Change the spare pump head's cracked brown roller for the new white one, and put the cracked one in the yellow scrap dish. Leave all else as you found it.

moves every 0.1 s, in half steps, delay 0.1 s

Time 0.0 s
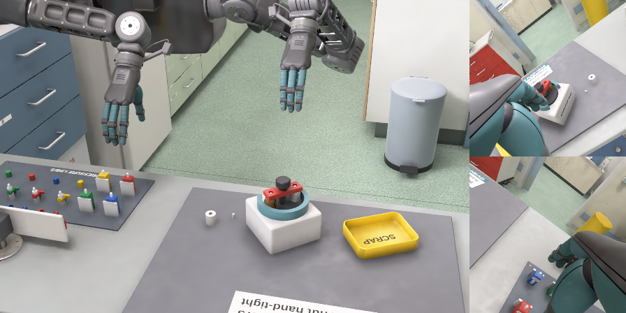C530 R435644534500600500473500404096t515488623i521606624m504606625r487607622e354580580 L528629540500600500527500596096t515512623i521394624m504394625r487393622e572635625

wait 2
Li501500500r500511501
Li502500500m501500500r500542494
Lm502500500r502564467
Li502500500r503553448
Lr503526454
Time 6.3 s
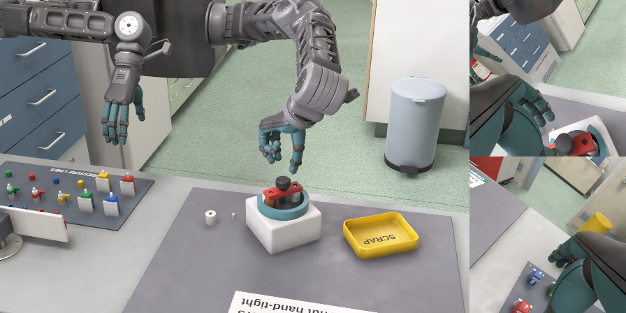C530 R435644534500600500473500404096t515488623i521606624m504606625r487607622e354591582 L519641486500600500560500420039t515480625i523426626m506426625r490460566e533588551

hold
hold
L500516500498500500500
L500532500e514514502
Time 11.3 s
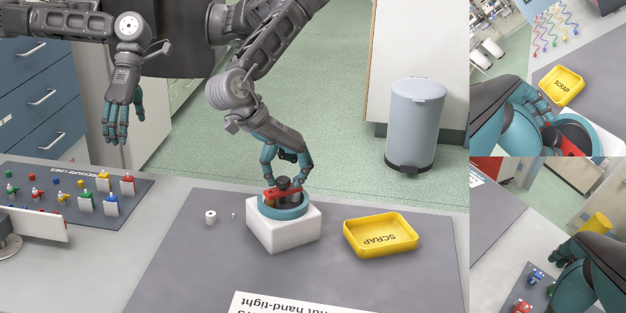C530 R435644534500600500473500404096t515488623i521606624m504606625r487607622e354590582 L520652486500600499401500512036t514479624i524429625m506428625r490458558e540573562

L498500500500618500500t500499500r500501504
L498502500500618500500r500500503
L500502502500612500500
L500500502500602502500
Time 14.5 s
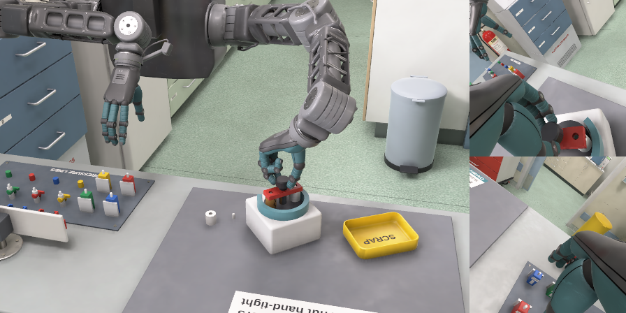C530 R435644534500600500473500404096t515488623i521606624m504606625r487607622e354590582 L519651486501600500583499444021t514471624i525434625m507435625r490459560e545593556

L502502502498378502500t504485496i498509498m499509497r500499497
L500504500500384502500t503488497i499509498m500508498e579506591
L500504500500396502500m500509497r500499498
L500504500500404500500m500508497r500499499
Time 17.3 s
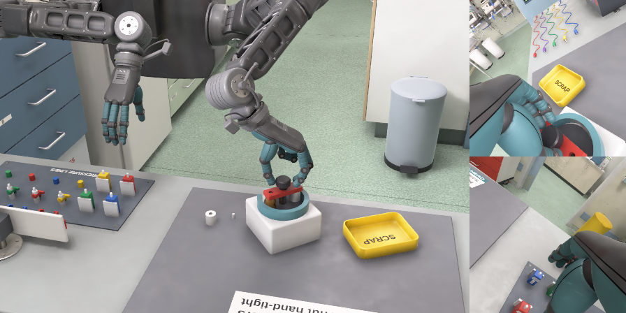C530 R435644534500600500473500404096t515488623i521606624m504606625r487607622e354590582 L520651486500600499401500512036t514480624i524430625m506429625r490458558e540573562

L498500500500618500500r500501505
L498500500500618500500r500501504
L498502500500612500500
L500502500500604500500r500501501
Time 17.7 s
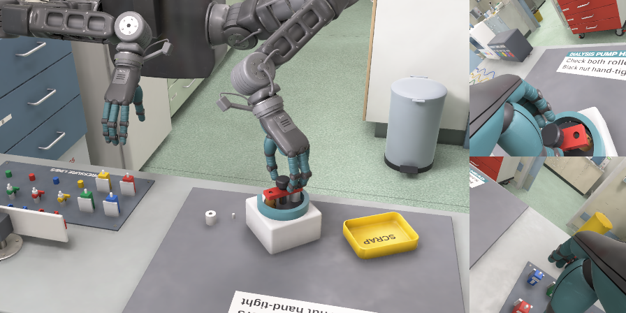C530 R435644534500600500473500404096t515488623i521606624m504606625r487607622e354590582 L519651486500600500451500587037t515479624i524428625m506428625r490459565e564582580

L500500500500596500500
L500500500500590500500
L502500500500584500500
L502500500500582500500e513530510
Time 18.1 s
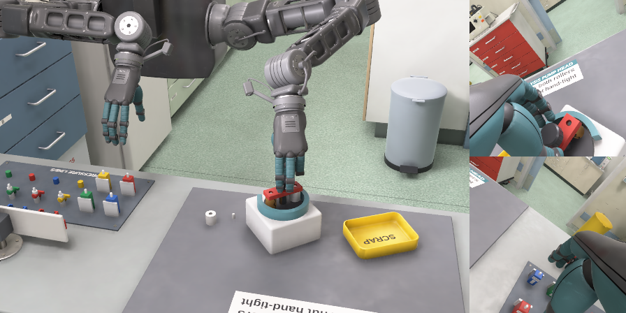C530 R435644534500600500473500404096t515488623i521606624m504606625r487607622e354590582 L519651486500600499515501599037t515479624i524428625m506428625r490460566e573595587

L502498500500582500500
L502500500500582500500
L502502500500584500500
L500500500500586500500
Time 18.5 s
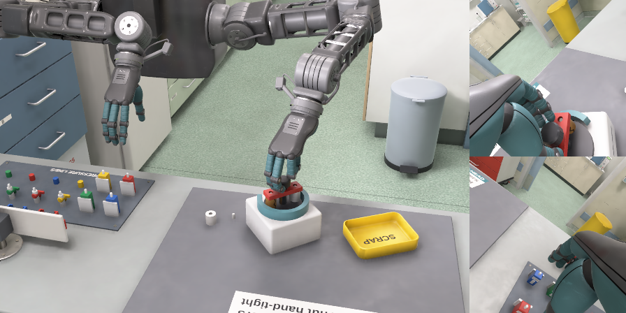C530 R435644534500600500473500404096t515488623i521606624m504606625r487607622e354590582 L520651486500600500566500575037t515479624i524428625m506428625r490460566e572597584

L500498500500588500500
L500498500500596500500
L498498500500608500500
L496498497500616500500
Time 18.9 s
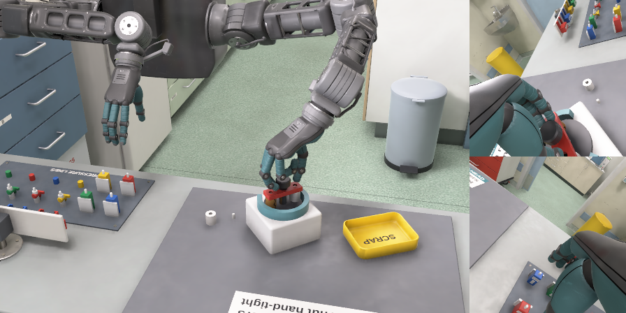C530 R436644534500600500473500404096t515488623i521606624m504606625r487607622e354590582 L520651486500600500598500521037t515479624i524428625m506428625r490460566e563593572

L496498497500620500500
L498500500500620500500t500496500i500504500m500504500
L500500500500618500500
L500500500500590498500t500496500i500504500m500504500
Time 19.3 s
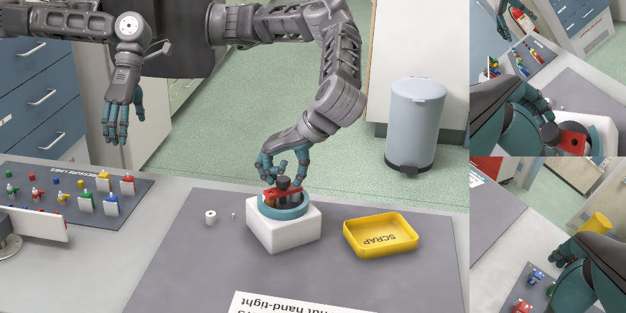C530 R435644534500600500473500404096t515488623i521606624m504606625r487607622e354590582 L519651486500600499587500450035t515479624i524428625m506428625r490460566e548593558

L500498500500546498500t500497500i500504500m500504500
Lt500497500i500504500m500504500
Lt500497500
Li500501500m500501500
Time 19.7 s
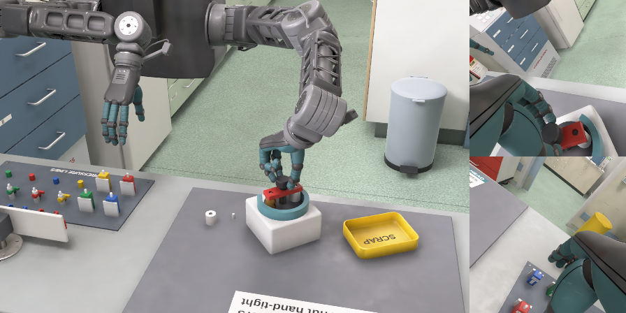C530 R435644534500600500473500404096t515488623i521606624m504606625r487607622e354590582 L519651486499600499560500420026t515474624i524433625m506433625r490460566e538595551

L502500498500468498500t502479493i498511497m500510496r500500499
L504502501500422498500t504462483i497520493m500519491r500500497e563484543
L504502501500386500500t505458478i496524490m499522489
L504502501500374500500t505462481i497522491m499521490r500500497
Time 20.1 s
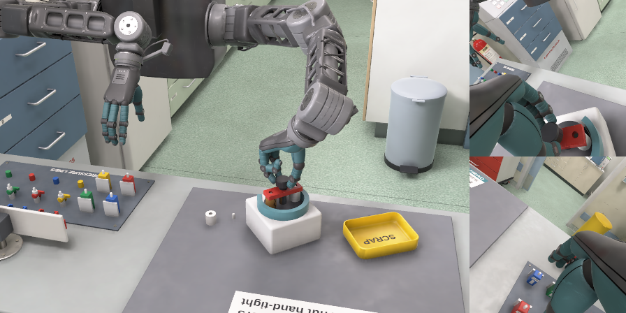C530 R435644534500600500473500404096t515488623i521606624m504606625r487607622e354590582 L519651486501600499577499436022t515471623i524434625m506434625r490460565e543593554

L502502500500376502500t506464484i497522492m499521491r500500497
L500502500498382502500t505468486i498520493m500519492
L500502500498390500500t504474490i497516495m499515494r500499497
L500502500498400500500t503479493i497513497m499512496r500499497
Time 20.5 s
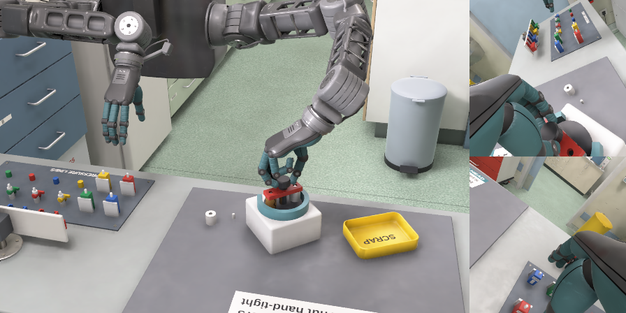C530 R435644534500600500473500404096t515488623i521606624m504606625r487607622e354590582 L520651486501600500597499525021t515470624i525434625m506434625r490460561e567593577

L500504500500410502500t503484495i498510497m500510497
L500504498500416502500t502487496i498509497m501508497r500499497e524500544
L500504498500420500500t501488497i499508498m500507498e508470531
L502504500498424498500t501487497e491440521
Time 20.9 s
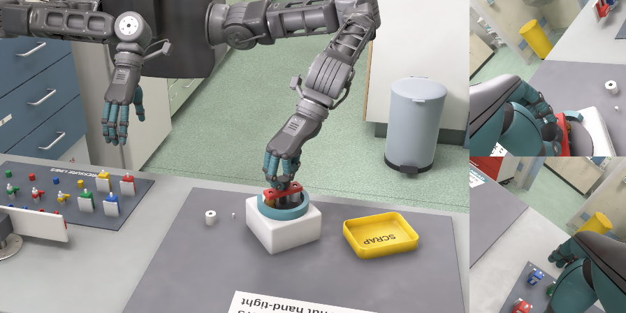C530 R435644534500600500473500404096t515488623i521606624m504606625r487607622e354590582 L519651486500600500564500577022t516472624i524435625m506435625r490458557e572592586

L502504500498424500500t502480494i498510497m500509497r500499499
L504504501500424500500t503475491i498512496m500511495
L504502501500424500500t503475492m500511496r500499500
L504502501500424498500e446428481
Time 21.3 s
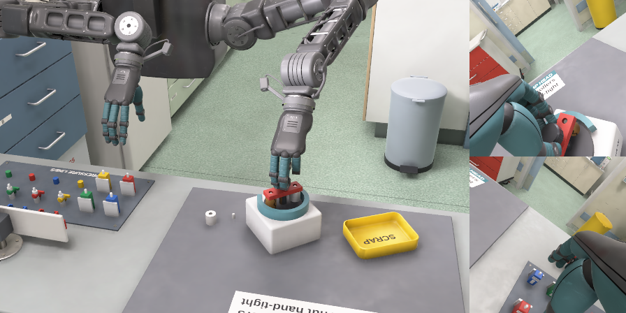C530 R435644534500600500473500404096t515488623i521606624m504606625r487607622e354590582 L519651486499600499523501597022t515472624i524435625m506435625r490457556e568580587

L504504501500418498500i498513496m499512495e466476469
L504502499500402498500e464494453
L506502499500386500500t502479493i498511497m499510496
L506502499498378498500t501480494i498510497m500508497e415472428
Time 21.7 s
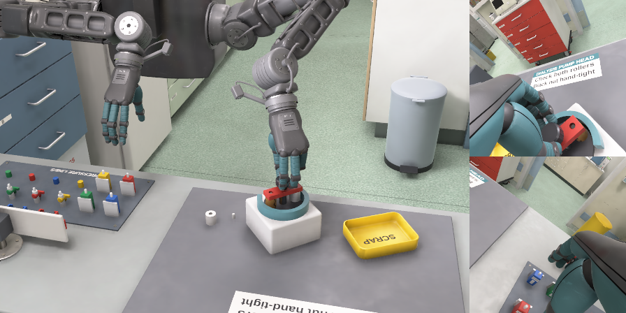C530 R435644534500600500473500404096t515488623i521606624m504606625r487607622e354590582 L519651486500600500466500594022t516472624i525435625m506436625r490457556e559572582

L504500499498374498500t501481495i498509498e422500421
L504500499500372498500t501481495i498508498m500506498e438536417
L506500499500372500500t502482495i498507498
L506500499502372500500t503483495i499505498m500505498e429534430
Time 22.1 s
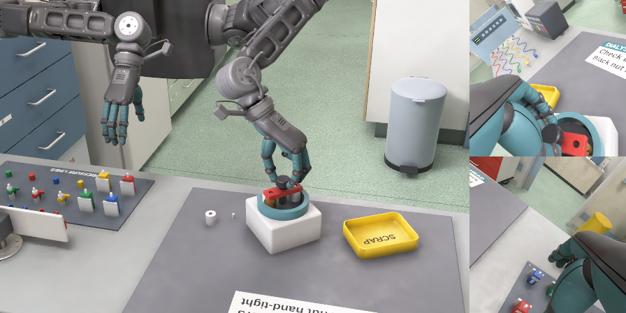C530 R435644534500600500473500404096t515488623i521606624m504606625r487607622e354590582 L519651486499600499403500524022t514474624i524437625m506437625r490457556e541573563

L504500501502384498500t502489498i499503499m500503499
L502500500502416498500t501498500i500501500m500501500
L504500501500468498500t501502500i500498500m500498500
L504500501500538500500t502504500i500496500m500497500
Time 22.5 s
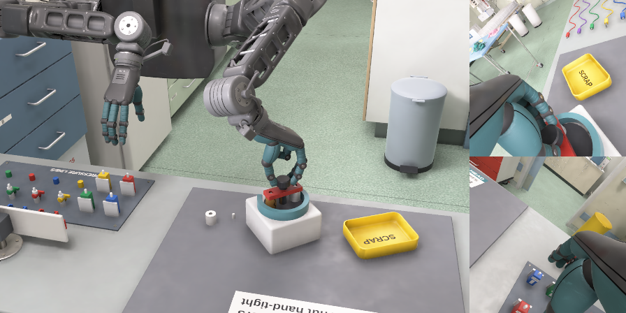C530 R435644534500600500473500404096t515488623i521606624m504606625r487607622e354590582 L519651486500600499408500460024t512475624i524437625m506436625r490457556e532577555

L504502501502590500500t502506500i500491500m500493500r500501501
L502502502502614500500t502504500m500493500r500501505
L500502502502618500500
L498500502500618500500t501499500r500501505
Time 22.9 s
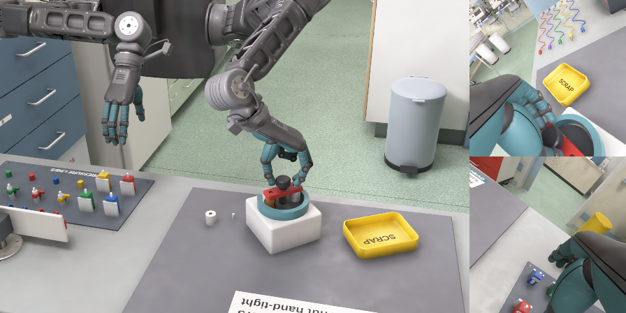C530 R435644534500600500473500404096t515488623i521606624m504606625r487607622e354590582 L520651486500600500401500517037t515481624i524428625m506429625r490458559e544573565

L498500500500618500500t500498500r500501505
L498500500500618502500
L500502500500614502500r500501504
L500502500500606500500t500499500
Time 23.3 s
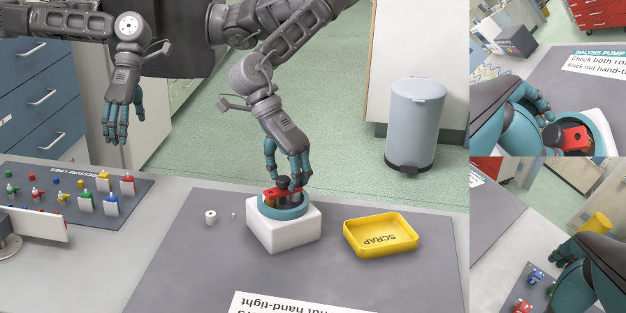C530 R435644534500600500473500404096t515488623i521606624m504606625r487607622e354590582 L519651486500600500438500578037t515480624i524428625m506428625r490459564e559578576

L500502500500598500500
L500500500500592500500
L500500500500586500500
L502500500500582500500e513532510
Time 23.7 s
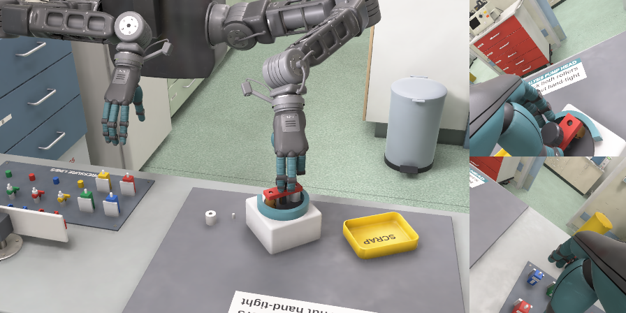C530 R435644534500600500473500404096t515488623i521606624m504606625r487607622e354590582 L519651486500600500503500600036t515479624i524428625m506428625r490460566e572594586

L502500498500582500500
L502500498500582500500
L502500500500584498500
L500498500500586500500
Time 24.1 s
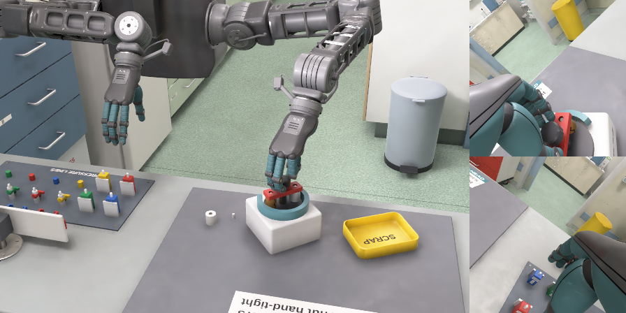C530 R435644534500600500473500404096t515488623i521606624m504606625r487607622e354590582 L520651486500600500557500582036t515479624i524428625m506428625r490460566e573598586

L500498500500586500500
L500500500500592500500
L500498500500604500500
L498498500500614502500
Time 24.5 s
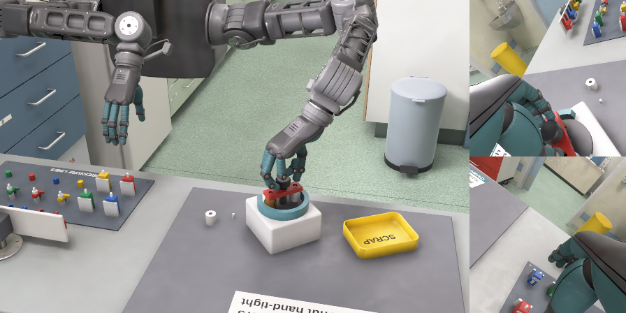C530 R436644534500600500473500404096t515488623i521606624m504606625r487607622e354590582 L520651486501600500596499526036t515479624i524428625m506428625r490460566e564593573

L496498497500618502500
L498500500500620500500t500495500i500504500m501504500
L498500500500620498500
L500500500500602498500t500495500i500504500m500504500
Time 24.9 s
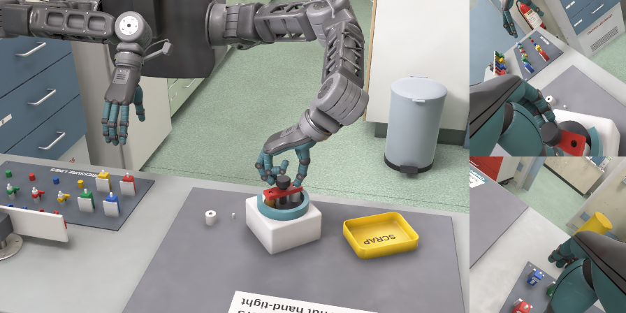C530 R435644534500600500473500404096t515488623i521606624m504606625r487607622e354590582 L520651486499600499585500447033t515477625i524429625m506429625r490460566e545594555

L500500500500558498500t500495500i500504500m500505500
L504498501500520498500i500504500
Lt501485496i499506499m500506498r500500499
Lt504467486i498515495m499515493r500500497
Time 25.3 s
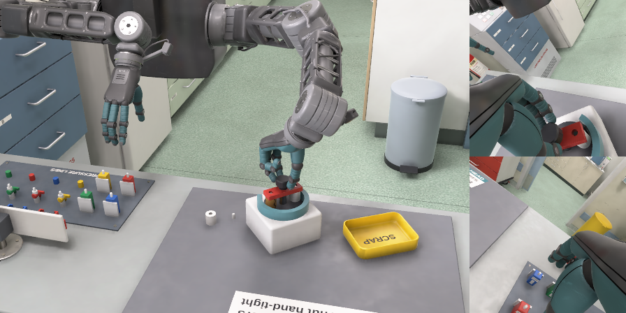C530 R435644534500600500473500404096t515488623i521606624m504606625r487607622e354590582 L519651486499600499560500420026t515473625i524433625m506433626r490460566e538594551

L502500500500482498500t505461481i497518493m499519491
L502500500500436498500t504467486i498515495m499516493r500500497
L502500500498396500500t503472489r500500497e590482564
L502500502498376500500t502479493i498511497m500512496
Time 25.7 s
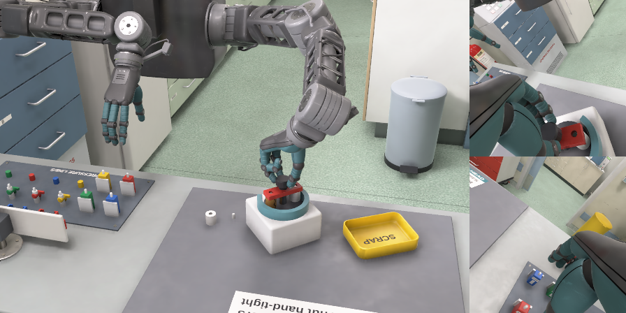C530 R435644534500600500473500404096t515488623i521606624m504606625r487607622e354590582 L520651486501600500573499432021t515470624i524434625m506433625r490460563e542594554

L502502500500374502500t502480493r500500497
L502502500500380502500t502480493m501511496r500499497
L502502500498388502500t501482494i498510497m500510496
L500502498498398500500t501483495m500511496r500499497
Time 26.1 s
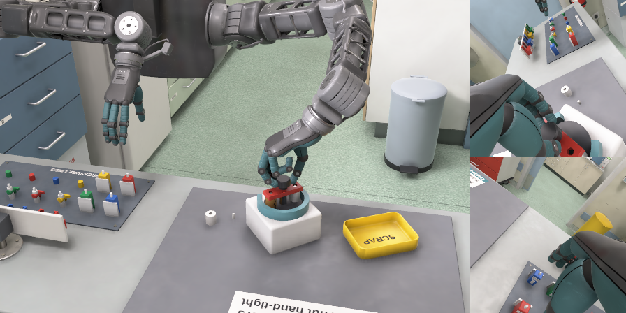C530 R435644534500600500473500404096t515488623i521606624m504606625r487607622e354590582 L520651486500600500598500520022t516470624i524434625m506433625r490459559e566593576

L500504498498408500500
L500504498500414500500t501480493i498511497m500512496r500499498e526504546
L502504498500418500500t501479493
L502504498498420500500r500499499e499456524
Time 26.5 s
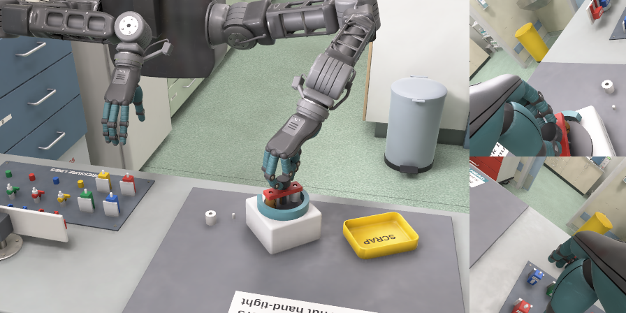C530 R435644534500600500473500404096t515488623i521606624m504606625r487607622e354590582 L519651487500600500572500569022t516471624i524434625m506434625r490458557e572595584

L504504499498422498500t501478492r500499499
L506502499500422498500
L506502499500422498500
L506502499500424498500e464448483
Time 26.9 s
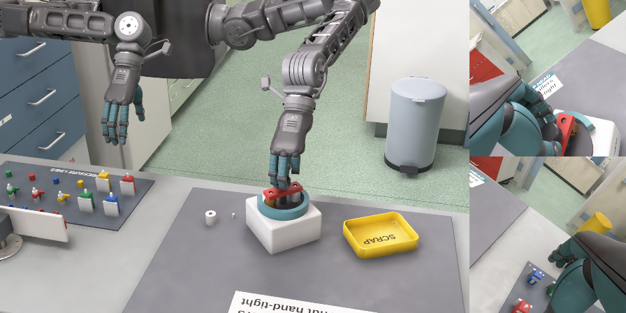C530 R435644534500600500473500404096t515488623i521606624m504606625r487607622e354590582 L519651487500600500526500597022t516471624i524434625m506434625r490457556e569583588

L506502499500416498500e480494469
L506502497500402498500e478512453
L508502497498388498500
L510502499499378496500
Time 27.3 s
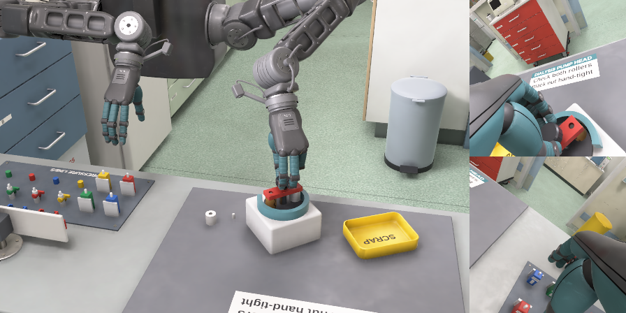C530 R435644534500600500473500404096t515488623i521606624m504606625r487607622e354590582 L519651486499600500467500595022t516471624i524435625m506434625r490457555e563578582

L510500499501374496500
L508500499500372498500e406490419
L508500499500372498500e417516423
L508500501502372498500t500477493i499507498m500508497e421528429
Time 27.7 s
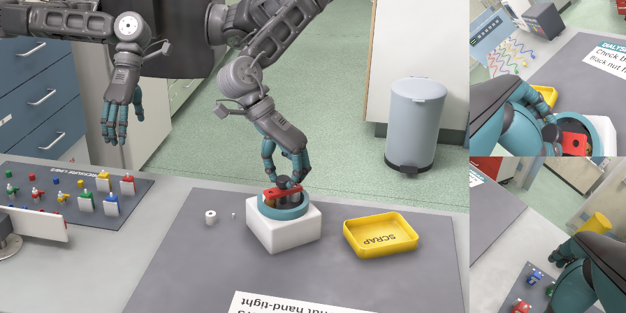C530 R435644534499600500473500404096t515488623i521606624m504606625r487607622e354590582 L519651486499600499407499537022t516473624i523436625m506436625r490457555e545571567

L506500501502382498500t500484496i499504499m500505498e427530440
L506500501503412496500t501496500i500501500m500501500
L506500503503460496500t502501500i500498500m500499500
L504500503500530498500t503503500i500496500m500497500
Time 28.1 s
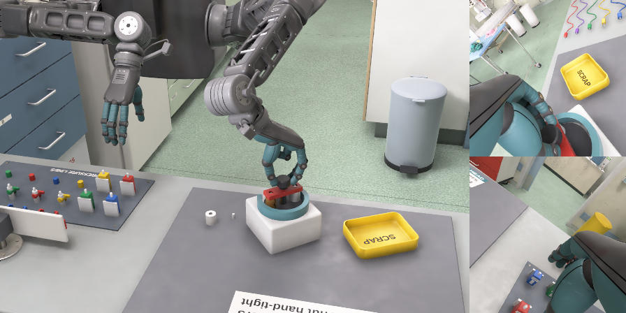C530 R435644534500600500473500404096t515488623i521606624m504606625r487607622e354590582 L519651486499600499408499461024t513474624i523436625m506435625r490457555e532577556

L504502501500586500500t502504499i500493500m500493500r500500501
L504502503502614500500r500501505
L502502502502620498500i500496500
L500500502500620500500i500498501r500501505
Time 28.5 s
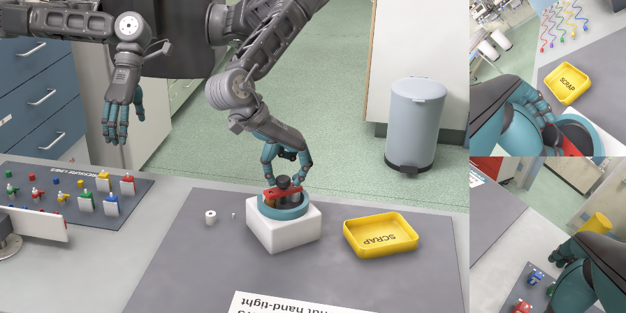C530 R435644534500600500473500404096t515488623i521606624m504606625r487607622e354591582 L520651486500600500400500503035t516479624i524430625m506429625r490457557e539574561

L500500500500618500500r500501505
L500500500500618500500r500501505
L498502500500616500500t500499501r500501504
L498502502500608500500
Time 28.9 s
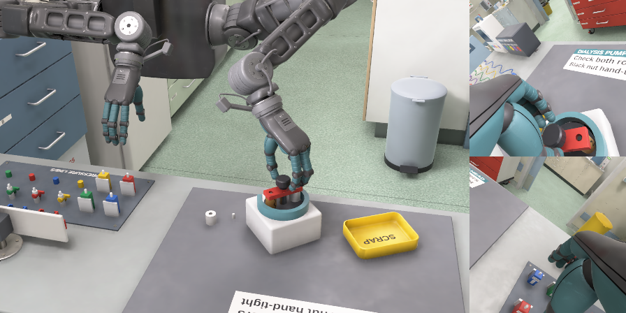C530 R435644534500600500473500404096t515488623i521606624m504606625r487607622e354591582 L520651486500600500444500583037t515480624i524428626m506428625r490459564e563581579

L498500500500598500500e560568550
L500500500500592502500i500499500
L500500498500586500500
L502502500500582500500
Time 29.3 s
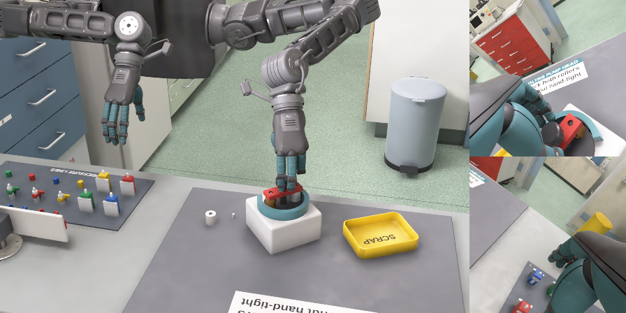C530 R435644534500600500473500404096t515488623i521606624m504606625r487607622e354590582 L519651486500600500502500600036t515479625i524428626m506428625r490459566e572592586

L500500500500582500500
L502502500500582500500
L502500498500582500500
L502498498500584500500
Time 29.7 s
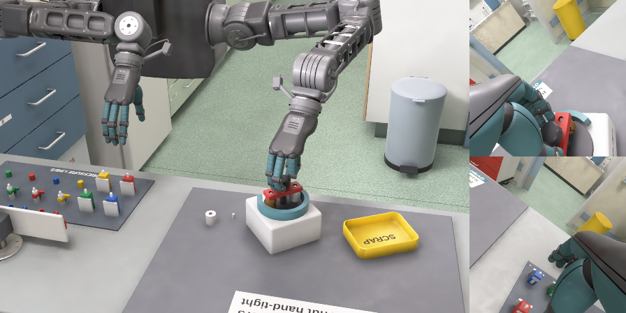C530 R435644534500600500473500404096t515488623i521606624m504606625r487607622e354590582 L520651486500600500561500579036t515479625i524427626m506428625r490459566e573598585

L500498500500588500500
L500498500500592500500
L498500500500604500500
L498498500500614500500
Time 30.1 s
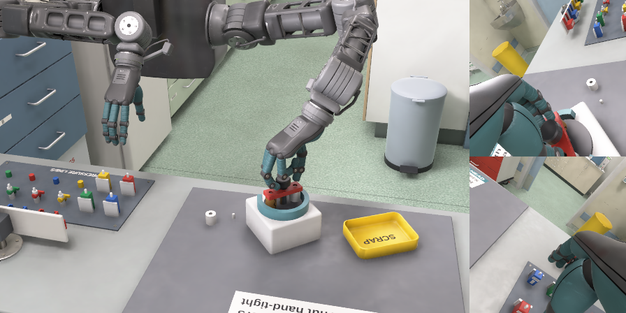C530 R435644534500600500473500404096t515488623i521606624m504606625r487607622e354590582 L520651486501600500596499528036t515479625i524427626m506428625r490459566e564593574

L496498497500618500500
L498498498500618500500t500494499i500506499m500505500
L500500500500620500500
L500500500500606500500t500494500i500506500
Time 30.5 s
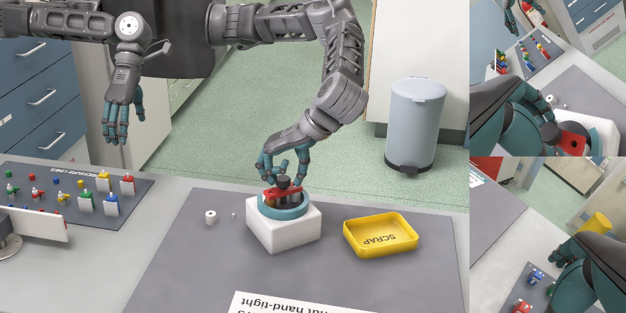C530 R435644534500600500473500404096t515488623i521606624m504606625r487607622e354590582 L520651486500600499591500458034t515478625i524428626m506429625r490459566e550593560

L500500500500564498500i500499500m500499500
Lt500498500i500501500m500501500
Lt501479493i499511497m500511496r500500499
Lt504462482i497521493m499521491r500500497
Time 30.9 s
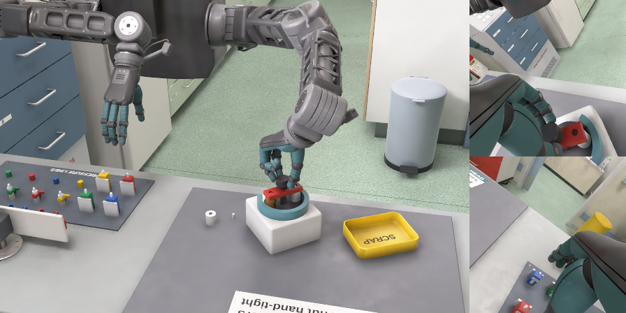C530 R435644534500600500473500404096t515488623i521606624m504606625r487607622e354590582 L519651486500600499560500420027t515473625i524431625m506431625r490459566e538595551

L502500500500486500500t506457477i497523492m499524489
L502500500500442500500t505461480i497520493m499522490r500500497
L502500500500398500500t504462481m499523490r500500497e585482560
L502500500500376500500t503466485i497518494m498520492
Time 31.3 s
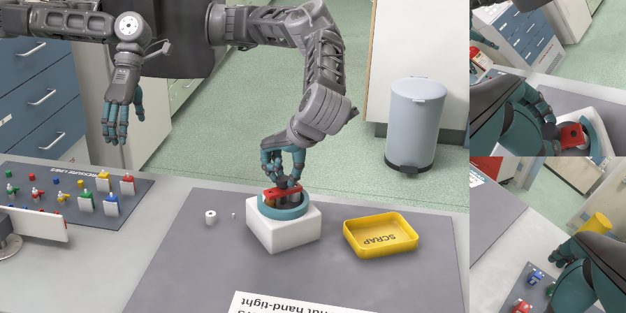C530 R435644534500600500473500404096t515488623i521606624m504606625r487607622e354590582 L520651486500600499578499438021t516469624i524435625m507432625r490459562e547593557

L502502500500374500500t502472488i498516495m499518493r500499497
L500502500498380500500t502478492i498512496m499515495r500499497
L500502498498386500500t501485495i499509497m500511496
L500502498498396502500t500488496i498507498m499510497r500499497
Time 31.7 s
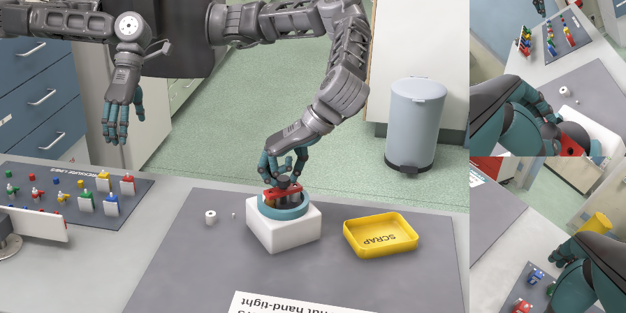C530 R435644534500600500473500404096t515488623i521606624m504606625r487607622e354590582 L520651487501600500598499517021t516470624i524434625m506432625r490458559e565593575

L502504498498406502500t499489497i499506499m500509498
L503504496498414500500t499485495i498508498m500511496r500499498
L503504496500418500500t500478492i498512497m500514495e516490534
L504504497500420500500t501475491
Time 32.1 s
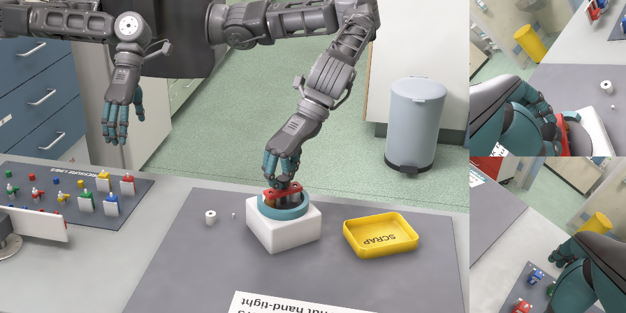C530 R435644534500600500473500404096t515488623i521606624m504606625r487607622e354590582 L519651487500600500568500573022t516471624i524435625m506433625r490457556e572595586

L506502497498422498500t501473490i498512496m499515494e488440515
L506502499498422498500t501472490i498512496
L508502499500422498500t500473490
L508502497500422498500t500475491i498511497m500513495e462440483
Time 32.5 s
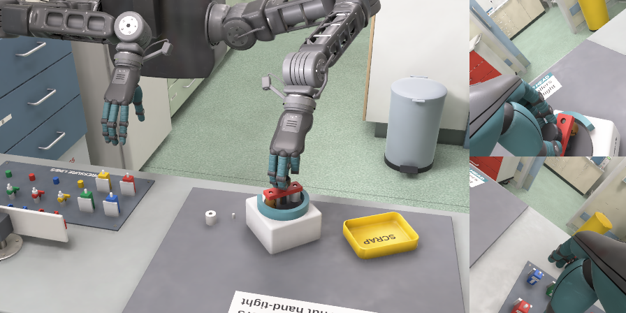C530 R435644534500600500473500404096t515488623i521606624m504606625r487607622e354590582 L519650486500600499527501596022t516471624i524436625m506434625r490457556e570585588

L506504499500416498500t500478492i498510497m500512495e474482470
L508502499500402498500t499479493i498509497m500511496e476506454
L510502499500388498500t499481494i498508498e450484439
L510502499501378496500t499482495m499510497
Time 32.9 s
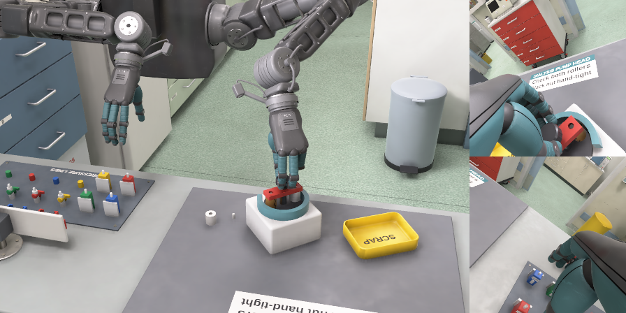C530 R435644534500600500473500404096t515488623i521606624m504606625r487607622e354590582 L519650486499600500469500595022t517471624i524435625m507434625r490457556e564579582

L510500499501374496500i498507498
L510500499501372496500t499482495m499509497e404484421
L510500501501372496500t499482495i499505499m500507498e415512424
L508500503500372498500t498484495i500503499m500505498e420524431
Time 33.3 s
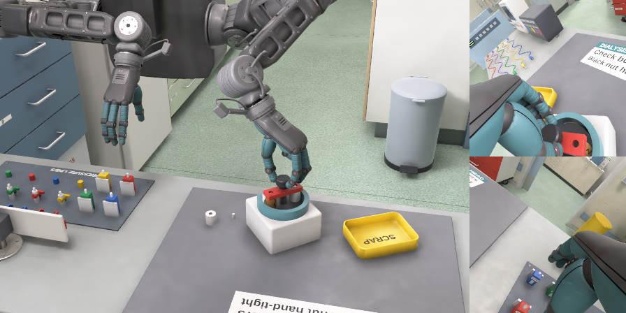C530 R435644534499600500473500404096t515488623i521606624m504606625r487607622e354590582 L519650486499600499408499539023t516473625i523437625m506435625r490457556e546572567

L508500503500380498500t499489497i500502499m500504498e427528440
L506500503502408498500t500497499i500501499m500501499
L504500503502454498500t502501500i500498500m500499500
L504500503502524498500t502503500i500496500m500497500
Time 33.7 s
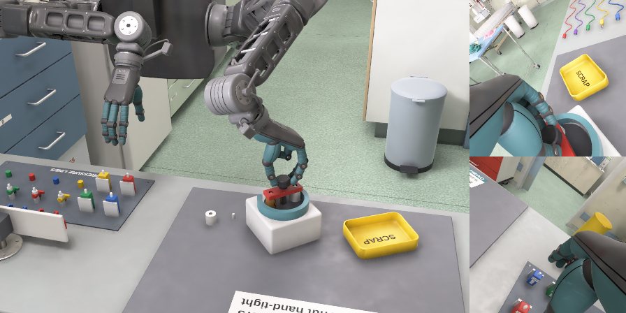C530 R435644534500600500473500404096t515488623i521606624m504606625r487607622e354590582 L519651486499600499409499458024t514475624i524437624m506435625r490457556e532577555

L504502503500582498500t502504500i500494501m500495500
L504502503500612498500t501504500i500493501m500494500r500502505
L502502502500618500500t499502500r500501505
L500500500500618500500i500497500r500500506
